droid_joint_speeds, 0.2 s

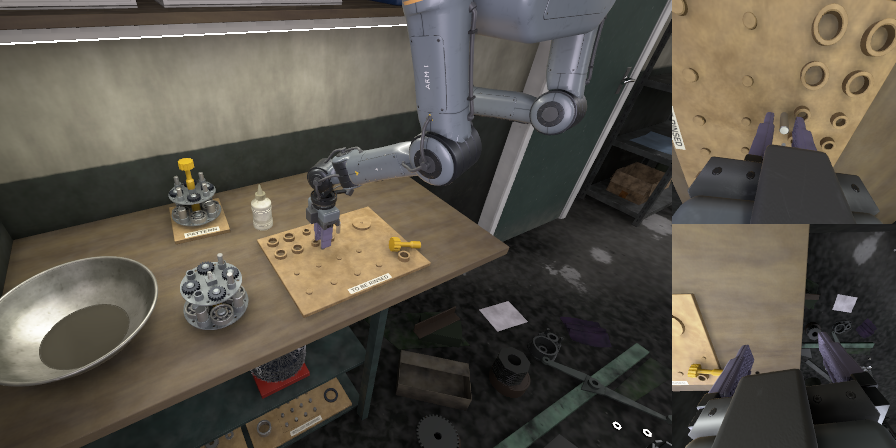R joints -19 -2 -5 108 69 -86 -65, 273 -281 1001, 0 0 -100, 0 -100 0, 94. L joints -17 -12 0 83 25 -63 55, 281 194 868, 0 0 -100, 99 -17 0, 29. Torso joints 740. Base. Camera -345 695 1519, 60 -53 -60, -63 -77 4

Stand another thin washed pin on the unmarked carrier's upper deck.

[0.00, 0.00, 0.00, 0.00, 0.00, 0.00, 0.00, 0.00, 0.00, 0.00, -0.01, 0.01, 0.01, -0.01, 0.00, 1.00, 0.000, 0.000, 0.000, 0.00]
